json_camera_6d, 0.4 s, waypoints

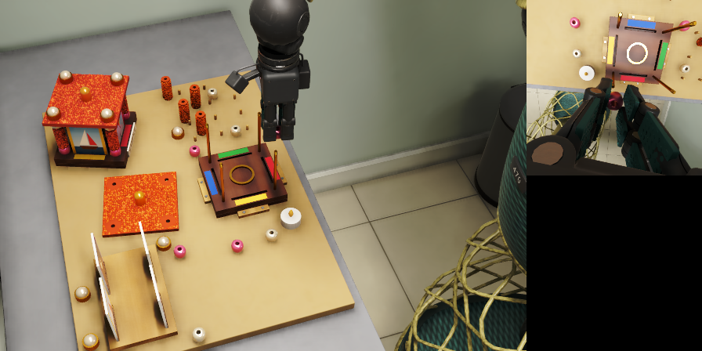R 24 -85 1213, 0 64 76, -11 -76 64, 18. Camera 1077, 0 -65 -76
{"arm": {"position": [0.024, -0.085, 1.213], "rotation": [-0.994, 0.084, -0.068, -0.109, -0.760, 0.640], "gripper": 0.018}}

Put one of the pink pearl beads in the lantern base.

{"arm": {"position": [0.022, -0.033, 1.269], "rotation": [-0.994, 0.083, -0.069, -0.108, -0.760, 0.640], "gripper": 0.011}}
